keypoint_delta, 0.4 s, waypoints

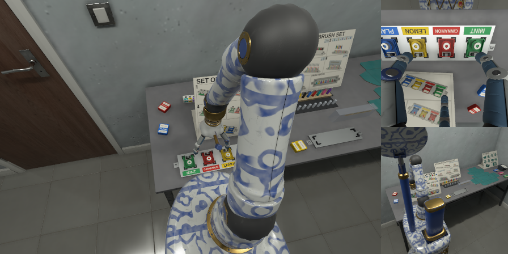R 79 687 384, 0 100 1, -95 0 32, 134, tips 0 -76 148, 65 37 148, -65 38 148. Base. Head -10 57. Camera 798, 0 83 55, 100 0 0

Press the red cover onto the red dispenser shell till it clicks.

R496500501506499498496500498t500504499i501501499m499501499 B500500500
